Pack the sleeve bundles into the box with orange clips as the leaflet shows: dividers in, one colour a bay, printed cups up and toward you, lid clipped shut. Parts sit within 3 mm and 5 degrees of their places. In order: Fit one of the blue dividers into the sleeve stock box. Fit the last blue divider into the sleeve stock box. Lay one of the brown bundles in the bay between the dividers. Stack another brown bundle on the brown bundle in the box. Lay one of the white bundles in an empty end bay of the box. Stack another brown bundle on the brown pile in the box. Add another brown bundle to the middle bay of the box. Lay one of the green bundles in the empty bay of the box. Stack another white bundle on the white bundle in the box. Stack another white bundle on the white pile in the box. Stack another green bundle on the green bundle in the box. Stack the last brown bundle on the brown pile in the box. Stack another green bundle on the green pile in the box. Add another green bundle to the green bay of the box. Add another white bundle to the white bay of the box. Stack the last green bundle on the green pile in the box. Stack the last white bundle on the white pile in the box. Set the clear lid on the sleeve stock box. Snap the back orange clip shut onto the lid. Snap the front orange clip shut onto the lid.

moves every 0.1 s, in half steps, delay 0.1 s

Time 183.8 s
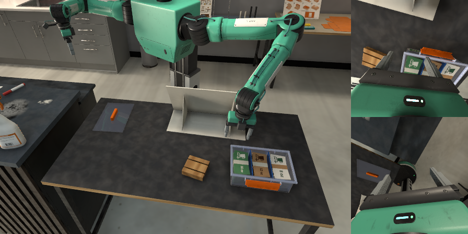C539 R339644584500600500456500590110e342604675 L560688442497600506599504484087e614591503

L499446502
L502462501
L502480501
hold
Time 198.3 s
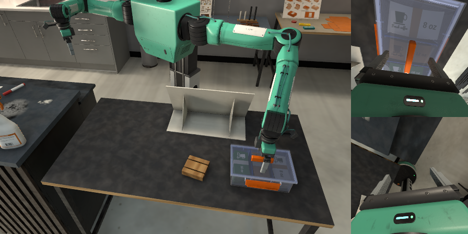C539 R339645584500600500456500590110e342604675 L582698415501600500482500402110e610602494

L492456474511506490500
L483470441525516479500
L480488431537524464500
L488498441544526452500
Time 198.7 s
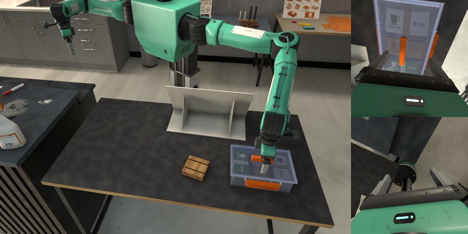C539 R339644585500600500456500590110e342604675 L579690407511599512476515404110e605604486

L496500456545526446500
L499494464542524444500
L501492470534518443500e375538417
L500490471528514445500e376538431
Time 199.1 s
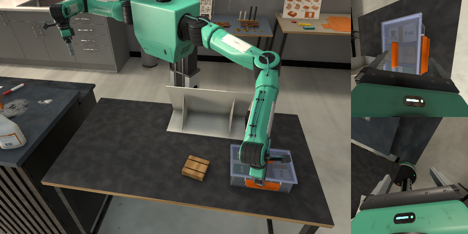C539 R339645583500600500456500590110e342604675 L578691398545582535472550418110e582613462

L497490474519510454500e396532453
L497494483513508468500
L501494494506504483500
L502496501502502492500
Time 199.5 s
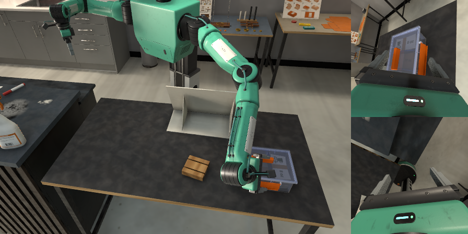C539 R338645584500600500456500590110e342604676 L578690393571556542487570430110e562619452

hold
hold
L500520504
L500542509
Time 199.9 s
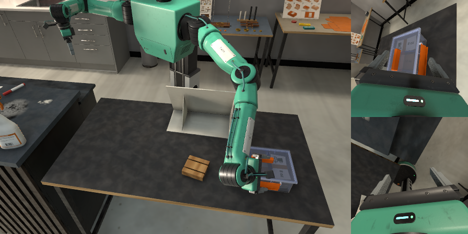C539 R339645584500600500456500590110e342604676 L578690393573554542488571430110e560620451

L502552514500498500500
L503548521
L506536529
L506522534
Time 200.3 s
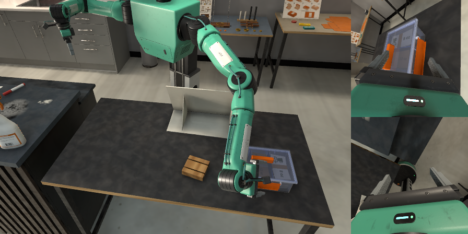C539 R338645584500600500456500590110e342604676 L578701396573554543489571431110e558625451

L504504529
L502492519
L501484507
L498480499
